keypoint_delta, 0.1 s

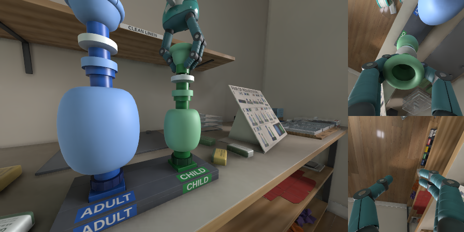R 414 58 147, 0 100 0, -67 0 75, 56, tips 0 -37 146, 12 36 147, -12 36 147. L 19 -93 294, 5 100 -3, -86 6 51, 22, tips 0 20 144, 12 -19 146, -12 -20 146. Base. Camera 184, 0 11 99, 100 0 0

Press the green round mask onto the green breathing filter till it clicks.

R500500500503500497497500503t500500500i500500500m500500500 L500500500513499492487501508t500468482i500527488m500527487 B500500500
